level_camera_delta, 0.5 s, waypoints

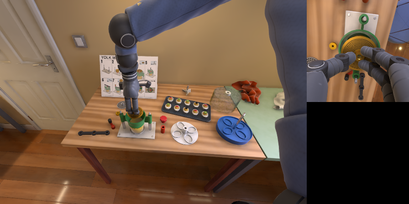R -94 447 444, 0 100 0, -1 0 -100, 6, tips 0 -15 176, 15 14 178, -15 12 178. Base. Camera 620, 0 67 74, 100 0 0

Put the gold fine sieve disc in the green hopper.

R499536499499500500494t500508497i500494498m500493498 B500499500
